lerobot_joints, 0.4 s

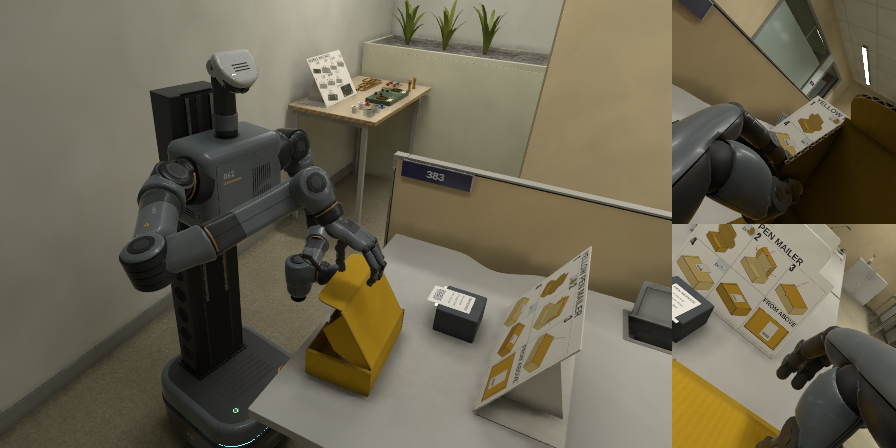R joints 64 59 -48 126 56 -83 61, 560 -72 262, 6 2 -100, 97 24 7, 62, tips 17 7 124, 27 86 125, 6 86 124, -16 86 121. L joints 13 21 -59 101 -70 -90 167, 527 64 124, 98 -16 -13, -19 -96 -20, 0, tips 20 -39 122, 24 -56 125, 6 -53 125, -13 -50 120. Torso joints 548. Base. Camera 1045 -814 875, -52 70 -49, 78 62 5
{"right_j1.pos": 63.6, "right_j2.pos": 59.5, "right_j3.pos": -47.9, "right_j4.pos": 125.8, "right_j5.pos": 55.7, "right_j6.pos": -83.3, "right_j7.pos": 60.9, "right_grip.pos": 65, "right_thumb_x.pos": 16.8, "right_thumb_y.pos": 7.2, "right_thumb_z.pos": 123.7, "right_index_x.pos": 27.1, "right_index_y.pos": 85.5, "right_index_z.pos": 125.0, "right_middle_x.pos": 5.6, "right_middle_y.pos": 86.1, "right_middle_z.pos": 124.3, "right_ring_x.pos": -16.1, "right_ring_y.pos": 86.0, "right_ring_z.pos": 120.8, "left_j1.pos": 12.6, "left_j2.pos": 20.5, "left_j3.pos": -59.2, "left_j4.pos": 101.4, "left_j5.pos": -69.9, "left_j6.pos": -89.5, "left_j7.pos": 166.8, "left_grip.pos": 0, "left_thumb_x.pos": 19.9, "left_thumb_y.pos": -38.7, "left_thumb_z.pos": 122.2, "left_index_x.pos": 24.3, "left_index_y.pos": -55.9, "left_index_z.pos": 125.2, "left_middle_x.pos": 5.6, "left_middle_y.pos": -53.2, "left_middle_z.pos": 124.9, "left_ring_x.pos": -12.8, "left_ring_y.pos": -49.6, "left_ring_z.pos": 120.1, "t1.pos": 548.1, "forward.pos": 0.0, "left.pos": 0.0, "turn_left.pos": 0.0}

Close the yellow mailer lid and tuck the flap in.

{"right_j1.pos": 63.4, "right_j2.pos": 59.4, "right_j3.pos": -47.9, "right_j4.pos": 125.5, "right_j5.pos": 55.4, "right_j6.pos": -82.8, "right_j7.pos": 60.9, "right_grip.pos": 65, "right_thumb_x.pos": 16.9, "right_thumb_y.pos": 7.7, "right_thumb_z.pos": 123.6, "right_index_x.pos": 27.6, "right_index_y.pos": 85.6, "right_index_z.pos": 125.0, "right_middle_x.pos": 5.6, "right_middle_y.pos": 86.2, "right_middle_z.pos": 124.3, "right_ring_x.pos": -15.8, "right_ring_y.pos": 85.3, "right_ring_z.pos": 120.8, "left_j1.pos": 12.6, "left_j2.pos": 20.7, "left_j3.pos": -59.1, "left_j4.pos": 101.2, "left_j5.pos": -69.3, "left_j6.pos": -89.0, "left_j7.pos": 166.7, "left_grip.pos": 0, "left_thumb_x.pos": 20.4, "left_thumb_y.pos": -56.2, "left_thumb_z.pos": 114.1, "left_index_x.pos": 23.3, "left_index_y.pos": -43.0, "left_index_z.pos": 119.8, "left_middle_x.pos": 5.6, "left_middle_y.pos": -46.7, "left_middle_z.pos": 121.2, "left_ring_x.pos": -12.8, "left_ring_y.pos": -48.6, "left_ring_z.pos": 120.1, "t1.pos": 547.8, "forward.pos": 0.0, "left.pos": 0.0, "turn_left.pos": 0.0}
